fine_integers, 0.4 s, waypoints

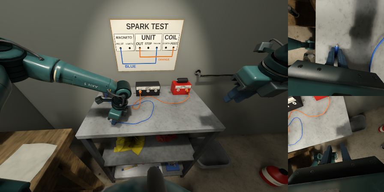R 400 -269 216, 34 4 -94, 9 -100 0, 27. L 424 191 15, 0 34 -94, 100 -1 0, 11. Camera 116 8 417, 80 7 -60, 9 -100 0
39973,-26898,21584,-30692,-1432,-5455,2720,42449,19144,1486,-20425,-20150,-3582,1104

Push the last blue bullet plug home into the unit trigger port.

39984,-26902,21586,-30692,-1433,-5456,2720,43510,17988,5050,-21929,-18907,-4103,39
